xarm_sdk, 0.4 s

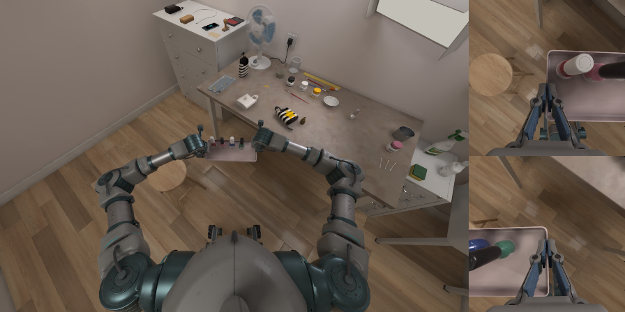R 591 -119 846, 41 1 -91, -3 -100 -2, 2. L 562 149 845, 43 -3 -90, -4 -100 1, 2. Base. Head 0 60. Camera 126 -4 1554, 49 0 -87, 0 -100 0
right.set_servo_cartesian([591.0, -119.0, 845.5, -178.8, -24.5, -2.0])
right.set_gripper_position(19)
left.set_servo_cartesian([562.4, 149.5, 845.2, 179.3, -25.2, -1.8])
left.set_gripper_position(19)
base.move(0.0, 0.0, 0.0)
head.move(0.1, 60.1)

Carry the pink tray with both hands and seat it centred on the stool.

right.set_servo_cartesian([590.9, -120.2, 845.7, -178.8, -24.7, -2.0])
right.set_gripper_position(2)
left.set_servo_cartesian([562.1, 150.4, 845.3, 179.5, -25.2, -1.9])
left.set_gripper_position(0)
base.move(61.1, 101.9, 11.9)
